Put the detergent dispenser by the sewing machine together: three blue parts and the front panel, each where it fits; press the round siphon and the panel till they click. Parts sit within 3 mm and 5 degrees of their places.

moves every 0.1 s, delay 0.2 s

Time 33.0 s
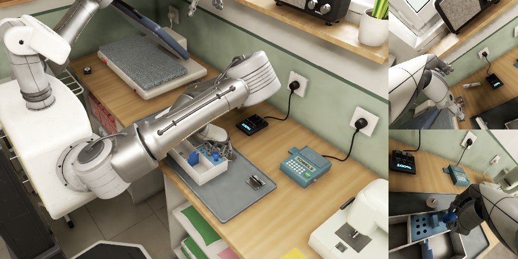C541 R521712457501600502600499494020t515532634i525568636m506567635r489546560e534604409 L511610526500600500422500438104t509510633i525388635m506387635r489387631e417599541

R499515499t502540481i496478491m499481490
R499513499t502540481r500500499
R499511499t502540481
R499511498t502540481
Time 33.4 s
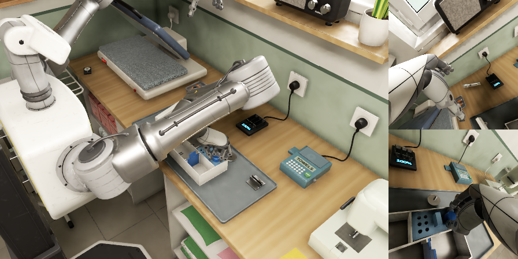C541 R521718457501600502600499494018t516533634i526567635m506567635r489547561e534608411 L511610527500600500422500438104t509510633i525388635m506387635r489387631e417599541

R500511499t505540481
R500508499t505540481
R500504499t505540481m500481491
R500499499t505540481
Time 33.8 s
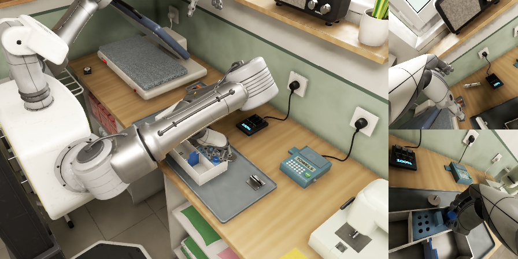C541 R521718457502600503600499494018t516533633i526568635m506567634r489546560e535609412 L511610526500600500422500438104t509510633i525388635m506387635r489387631e417599541

R500495499t505540481e499495499
R499494499t505540481e499494499
Rt505540481e499496500
Rt505540481
